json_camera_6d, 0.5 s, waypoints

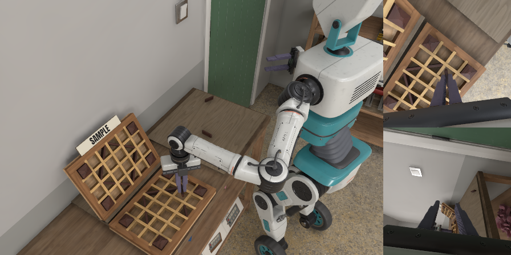R 370 -305 1610, -97 17 -18, 0 73 69, 45. L -36 222 1225, 1 73 68, 98 -15 15, 8. Base. Camera 1070, 0 -73 -68
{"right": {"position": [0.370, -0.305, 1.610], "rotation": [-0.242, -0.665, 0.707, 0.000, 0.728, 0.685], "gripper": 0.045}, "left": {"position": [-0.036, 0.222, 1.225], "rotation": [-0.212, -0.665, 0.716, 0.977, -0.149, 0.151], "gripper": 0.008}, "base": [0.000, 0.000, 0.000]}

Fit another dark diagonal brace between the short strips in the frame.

{"right": {"position": [0.370, -0.305, 1.610], "rotation": [-0.241, -0.665, 0.707, -0.001, 0.728, 0.685], "gripper": 0.045}, "left": {"position": [-0.036, 0.225, 1.230], "rotation": [-0.212, -0.665, 0.716, 0.977, -0.149, 0.151], "gripper": 0.000}, "base": [0.000, 0.000, 0.000]}
